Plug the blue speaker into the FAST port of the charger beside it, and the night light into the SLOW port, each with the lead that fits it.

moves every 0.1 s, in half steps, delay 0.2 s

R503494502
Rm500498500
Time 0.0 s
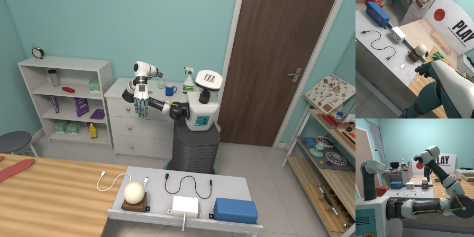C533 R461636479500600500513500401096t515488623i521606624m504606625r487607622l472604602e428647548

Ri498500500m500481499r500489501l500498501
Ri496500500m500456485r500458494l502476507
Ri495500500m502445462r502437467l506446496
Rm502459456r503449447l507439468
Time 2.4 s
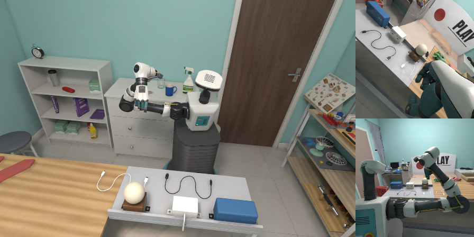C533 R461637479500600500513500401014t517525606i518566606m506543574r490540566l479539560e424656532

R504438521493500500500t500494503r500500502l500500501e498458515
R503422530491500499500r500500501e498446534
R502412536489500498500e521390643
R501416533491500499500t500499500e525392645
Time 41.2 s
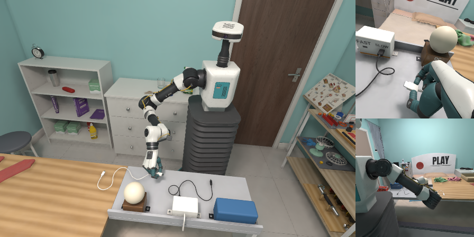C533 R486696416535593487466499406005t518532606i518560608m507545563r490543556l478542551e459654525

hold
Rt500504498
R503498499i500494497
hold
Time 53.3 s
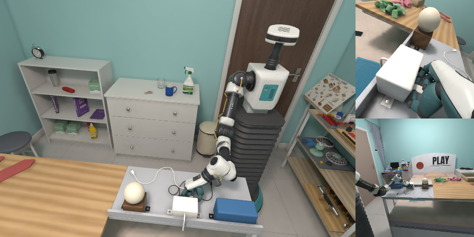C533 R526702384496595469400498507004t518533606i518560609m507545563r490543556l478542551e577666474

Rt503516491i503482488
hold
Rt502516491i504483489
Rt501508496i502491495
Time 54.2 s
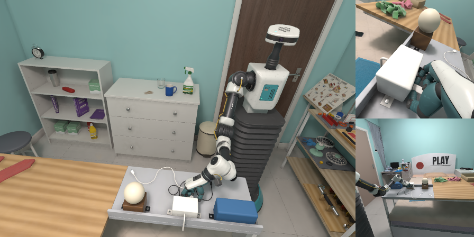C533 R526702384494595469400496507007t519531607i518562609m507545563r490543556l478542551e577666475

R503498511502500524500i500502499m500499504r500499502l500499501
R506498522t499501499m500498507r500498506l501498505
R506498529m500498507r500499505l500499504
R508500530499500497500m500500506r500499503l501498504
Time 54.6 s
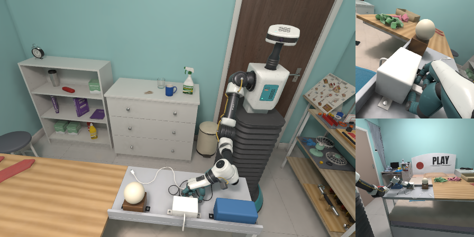C533 R525702385478593470402479507011t519528607i517565608m507544565r490542557l478541552e580668476

R506500522m500501505r500500502l501498503
R504498512r500500502l501499503
Rr500500502
Ri500499500r500500502
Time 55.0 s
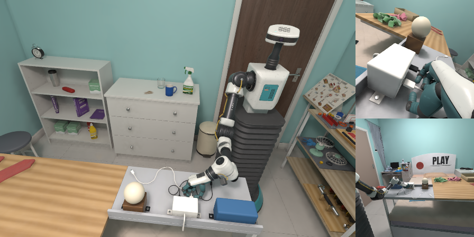C533 R526702390479593470402480507011t518529607i517566608m507544573r490541562l479539557e580672481

Rr500500502l500500501
Rt500505500i501495500r500499502l500500501
R499496502l500500501
R498496503i501495500
R499496502i500501500
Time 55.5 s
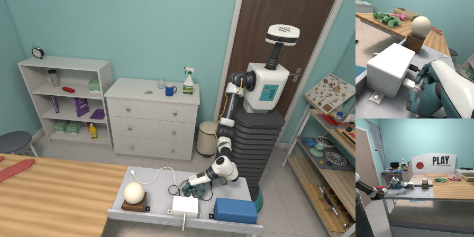C533 R526702390479593470402480507008t518531607i518563608m507544574r490540565l479539559e580672481

Rt500501498i500496498
Rt501508495i502489494m500500497r500501498l500501498
R502496501500502500500t501511494i502487493r500500497l501500497
R501496498500504500500m500500497r500500497l501501497
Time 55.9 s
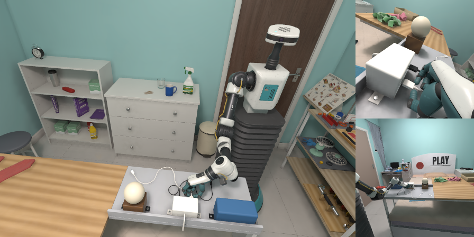C533 R526703390479593470402480507004t517533606i518560607m507544574r490540566l479539559e579672481

R500496496500506500500t502511495i502489495m500500497r500500497l501501497
R501494494500506500500t503513494i503487494m500500497r500500497
R502494492500508500500t503515492i503485491m500500497r500500497l500500498
R502494489500508500500t504517491i504483490m500500497r500500497l500500498
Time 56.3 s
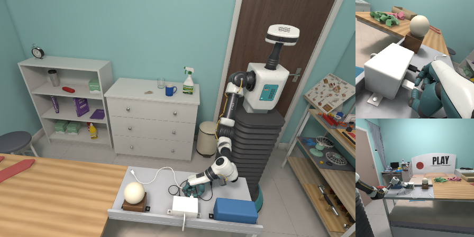C533 R526703390478593471402480510000t516536604i519557606m507544569r490540562l479540556e580671480

R503494488500506500500t504517490i504482489m500500497l500500498
R504494486498506499500t504517490m500500497r500501497l500501498
R503494483498506499500t505517491m500500497l500501498
R504496481500506500500t505515492i504484490m500501498
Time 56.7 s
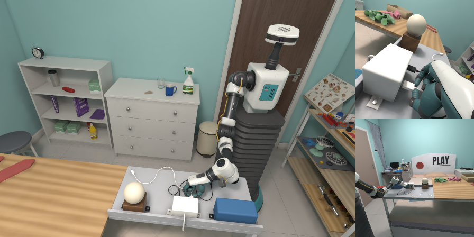C533 R525702390476593472403480515000t515537605i519556607m507544566r490540559l479540553e581670477

R505494480500506500500t505513493i503485491r499501499l500501499
Rt505511494i503486492
Rt505510496i503487493r500502499
Rt505509496
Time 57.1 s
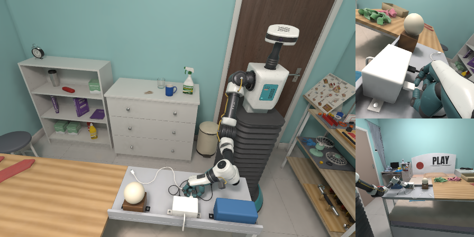C533 R525702389475593474404480520000t514538604i519557608m507545563r490541556l478542551e581668475

Ri502488494
Rt505508496i502489494
Rt505508497
R507494485498502499500t505507498i501490495
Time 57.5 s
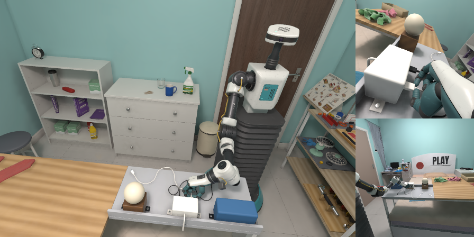C533 R525702389475593474404480520000t514538605i520557608m507545563r490543556l478542551e582667474

R509494482498508499500t504506498
R510496480500508500500
hold
Rt505505498i501490495
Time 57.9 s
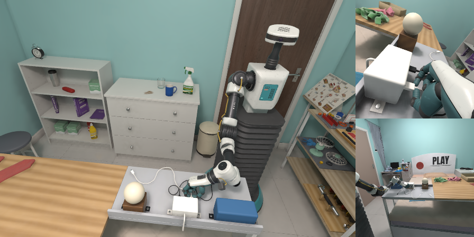C533 R525702389474593474405481524000t513538604i519557608m507545563r490543556l478542551e582667473

hold
Ri501491495
Rt505504499
R508496479498504499500i502491496
R510494476498508499500t505505498i502490495
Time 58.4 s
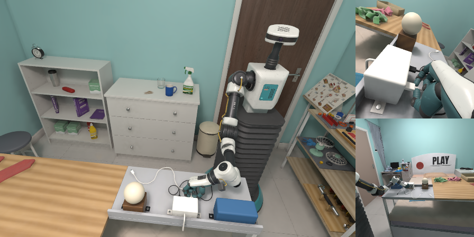C533 R525702389474593475405480525000t513538604i518558608m507545563r490543556l478542551e582666472

Rt506506498i502489495
hold
hold
R503496490500488500500t507504499i502490495r499500501
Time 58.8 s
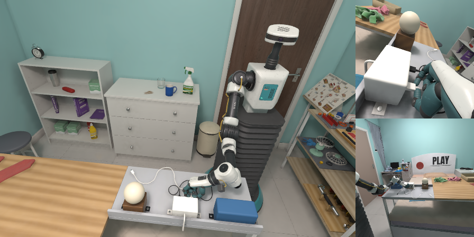C533 R525702388473593476406481529000t512539604i518558608m507545563r490543556l478542551e583664470

R500496500500480500500t506498501i501497497m500499505r500498504l500500502
R500496500500476500500t505491502i499505499m500498508r500497508l501497505
R500496496500480500500t504489503i499508500m499500507r500499505l501497507
R502496497502484501500t504489504i499508500m499500504r500500503
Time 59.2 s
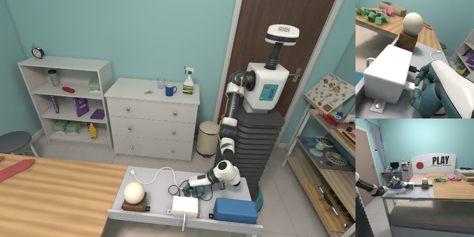C533 R525702389475593473404481521000t514538604i518558608m507544566r490542558l478542552e582667473

R503492499501486503500t504492502m500500502r500500502l500500504
R502480508t501498500i500501500m500500502l500500502
R501464517498496499500t500501499m500500503r500500502
R503456534493498491500r500500502
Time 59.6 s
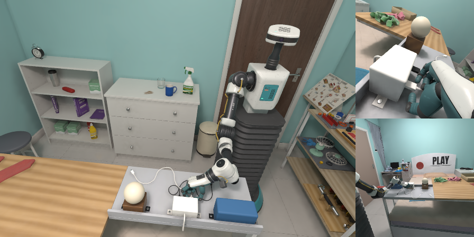C533 R526702388478593471403480510014t518526607i517567608m506544572r490541564l479539559e580670477

R504456551489498487500
R506456569485498482500
R506458576483496478500
R508466565484496481500
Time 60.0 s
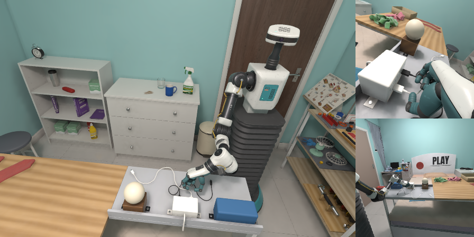C533 R526694395484592465401487509012t518527607i517566608m506544574r490540566l479539560e576673485

R506476545489496487500
R504486524495498492500
hold
hold
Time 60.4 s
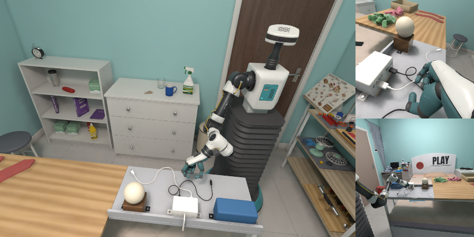C533 R527688407496590456400499507012t518528607i517566608m506544574r490540566l479539560e565676500

hold
hold
R509502505501474503500t499501499i500498499
R516508508500448504500t500504498i501496498m500500498r500500498l500500498
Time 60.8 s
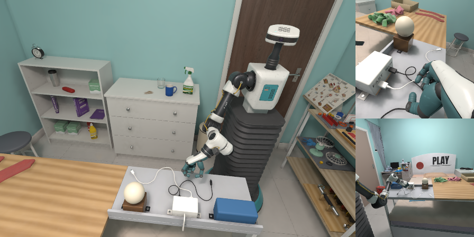C533 R528688407497590456400500507012t518528607i517566608m506544574r490540566l479539560e564676501

R520510510500434504500t500501499i500498499m500500499r500499500l501500500
R521508508500432504500t500500501i500501501m500500501r500500501
R522508506501430505500l500500501
R522510506501430505500t500499501m500500501
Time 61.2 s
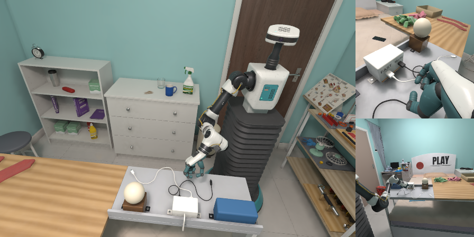C533 R531690408510590457404497473009t518530605i518564607m506544573r490540565l479539559e556674511

R523510504500432504500
R523510504501432503500
R523510504500430504500
R523510504500430504500
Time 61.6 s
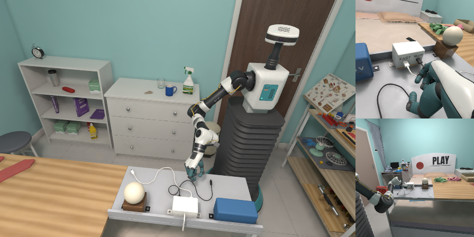C533 R535693410525591467428495431011t517529607i518566608m506543574r490540566l479539560e540664523

R523510504500432504500
R521510503501432505500
R522510502501432505500
R522508502501434505500
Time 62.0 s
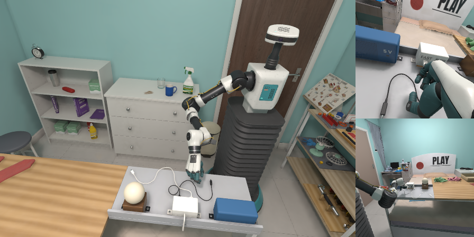C533 R540696411535592483470493405011t517529607i518566608m506543574r490540566l479539560e530652525

R524508503500432504500
R526510504500432504500
R528510503500430504500
R528508503501432505500
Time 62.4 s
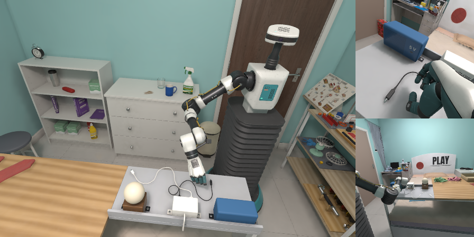C533 R544699412535594500517494402011t517529607i518566608m506543574r490540566l479539560e530651517

R528508503501430505500
R527510505501432505500
R528510508501432505500
R528510508501432505500
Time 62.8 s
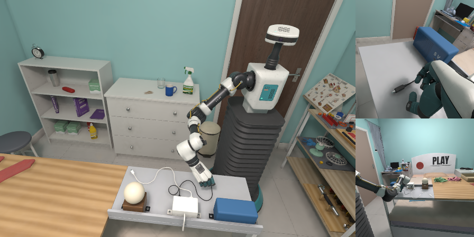C533 R550702413528595517562495421011t517529607i518566608m506543574r490540566l479539560e538657502

R526508506501434505500
R524508507501442505500
R515502507500464504500
R507498504
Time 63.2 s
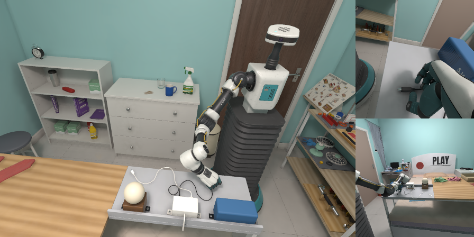C533 R554704415515595527591498458011t517529607i518566608m506543574r490540566l479539560e550659485

hold
R501498503500500500500
hold
hold
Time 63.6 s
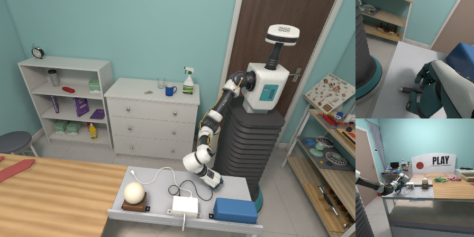C533 R555705415510595528595499468011t517529607i518566608m506543574r490540566l479539560e554659480

R504510509500496500500
R503522514500492500500
R502524515500492500500
R502518508
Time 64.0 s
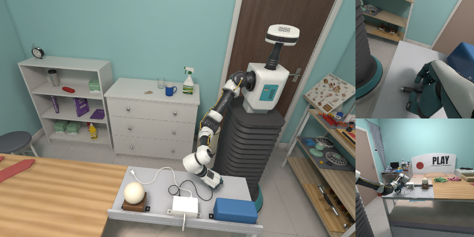C533 R556707416510595529595499470011t517529607i518566608m506543574r490540566l479539560e555659480

R501514505
R502512504
R503506502
hold
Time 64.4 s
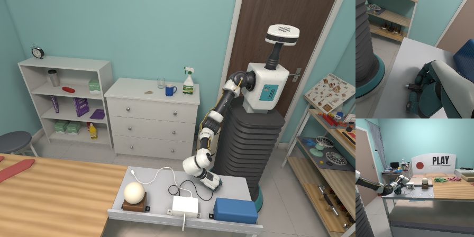C533 R555711417509595529596499472011t518529606i518566608m506543574r490540566l479539560e556660480

hold
Rt499504501i500495500
hold
hold
Rt499503500i500495500
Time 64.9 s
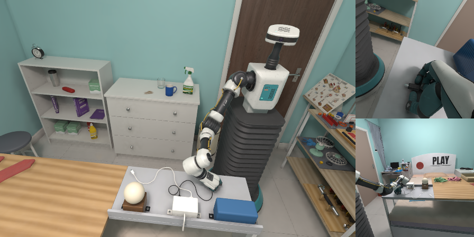C533 R555711417509595529596499472010t518529606i518565608m506543574r490540566l479539560e556660480

hold
Rt499503500i500495500
Rt499503501i500496501
R502504504502500501500t499499500i500500501
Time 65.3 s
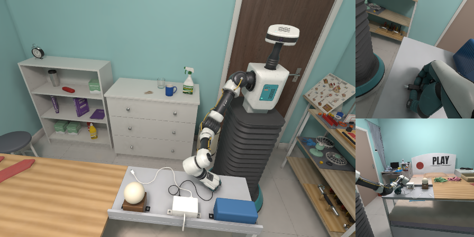C533 R555711417509595529596499472003t518533606i518559607m506543574r490540566l479539560e556660480

Rt501509495i502491494m500500498r500500498l500500499
Rt502519488i504482487m500500497r500500497l501500497
R501500505500502500500t503526483i505477482m500500497
R500482504500512500500m500500497r500500497l501501497
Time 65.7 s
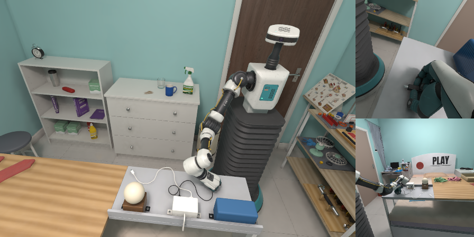C533 R556711417509595529596500472001t518534605i519557607m506543574r490540566l478539559e557660479

R499462506501524498500t503526482i506475481m500500497r500500497l501501497
R495444504499532497500t502525483i505476482m500500497r500500497
R494442506499538495500t502521486i505479485m500500497r500500497l500500498
R491452504499548495500t501518488i504482487m500500497r500500497l500500498
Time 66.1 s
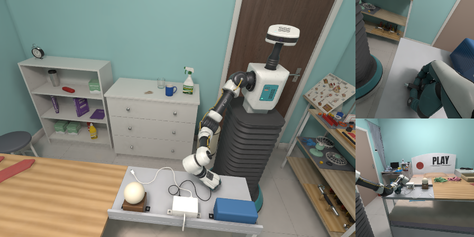C533 R555708417511595528593499464000t519535606i519557608m506543570r490540562l479540556e553661483

R489466503499556495500t502521486i505480485m500500497l500500498
R486478503499562495500t502523483i505478482m500500497r500501497l500501498
R485484505500564493500t502526481i506476480
R484486504500566493500t503527480i507475479m500501498
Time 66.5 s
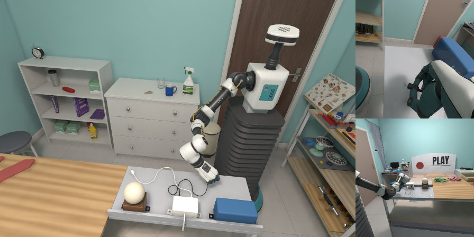C533 R554699417522595522577496436000t519535606i518556608m506544566r490540559l479540553e541658497

R484488504499566495500i506475479r499501499l500501499
R484490504499566495500m500501499
R484492504497564493500
R485492502497562493500t502526479r500502499
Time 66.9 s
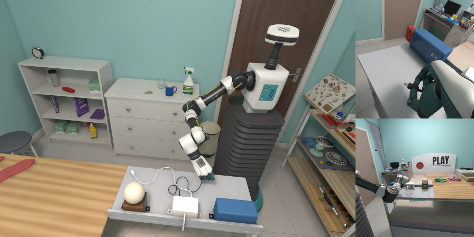C533 R550697417534594509540494409000t519535607i518557608m506544563r490541557l479541551e530650514

R487492502499558495500t502524482i506477481
R487492502500558493500t501522484i505478483
R487494502500558493500t502525481i506476480
R487492502499560495500t502526479i506475478
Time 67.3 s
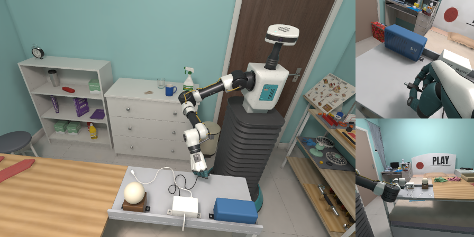C533 R547696418537592492498492400000t519535607i519557608m506545563r490543556l478542551e523641525

R487492502499562495500
R486492501497566493500
R485494502499566495500
R485492502499566495500
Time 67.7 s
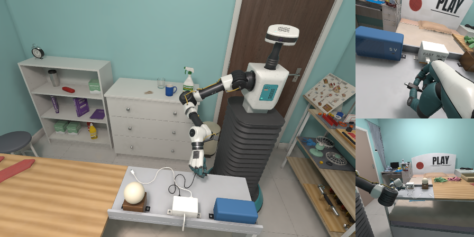C533 R544695417535591476457493410000t519536607i519557608m506545563r490543555l478542551e526645531

R484494500499566495500
R479494499499564495500
R471496499500560496500
R457496498500558496500
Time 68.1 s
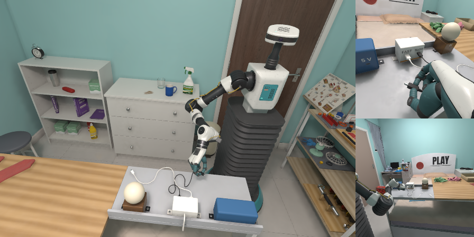C533 R540694417524589461421495439000t519536607i519557608m506545563r490543555l478542551e539661532

R439498496500560496500
R435498496500556496500
R446498496500544496500
R464496497501528498500t502525480i506475479
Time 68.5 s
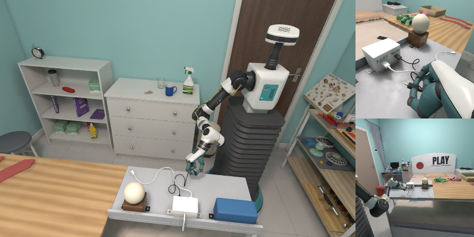C533 R530693417509588453403498478000t519536607i519557608m506545563r490543555l478542551e549671524

R484496500500514500500t501521484i505478483m500501499l500501499
Rt500517488i504482487m500501498r500501498
Rt499513491i503486490
Rt499512492i503487491r500500499
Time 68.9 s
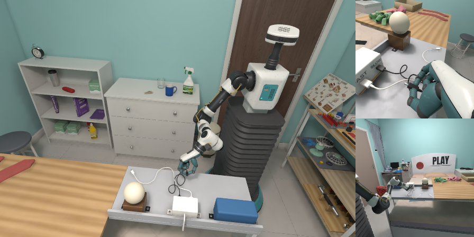C533 R521693416500588452400500500000t519536607i519557608m506545563r490543555l478542550e551671517

Rm500500501r500500501
hold
hold
B500499500
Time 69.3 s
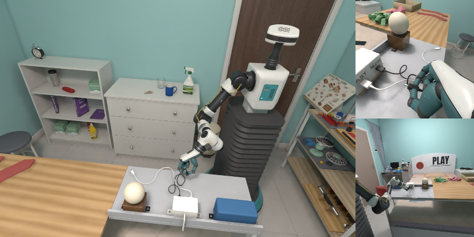C533 R521693416500588452400500501001t518535606i518557608m506546561r490544554l478543550e551672517

B501494499
B502484497
Rr499499500l500499501 B503473494
B504463492
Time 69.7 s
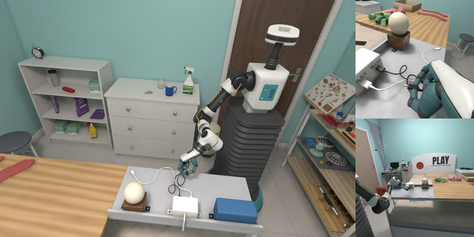C533 R521693416500588452400500501001t518535606i518556608m506546562r490544555l478543550e550672517

B505456491
B506451490
B506449489
B505450489
